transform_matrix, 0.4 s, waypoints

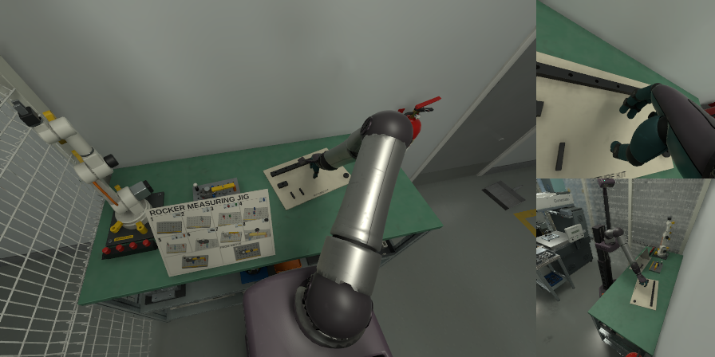R 632 -209 97, 1 1 -100, 97 -23 0, 45, tips 15 17 124, 24 77 125, 6 77 125, -10 40 66, -22 39 59. Base. Head -11 53. Camera 16 137 927, 59 -12 -80, -20 -98 0
matrix: 0.226 0.974 0.007 0.632 0.974 -0.226 0.014 -0.209 0.015 0.004 -1.000 0.097; gripper: 0.045; thumb: 0.015 0.017 0.124; index: 0.024 0.077 0.125; middle: 0.006 0.077 0.125; ring: -0.010 0.040 0.066; little: -0.022 0.039 0.059
base: 0.000 0.000 0.000
head: -0.200 0.920

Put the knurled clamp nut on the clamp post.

matrix: 0.339 0.941 0.001 0.626 0.941 -0.339 0.005 -0.385 0.005 -0.001 -1.000 0.079
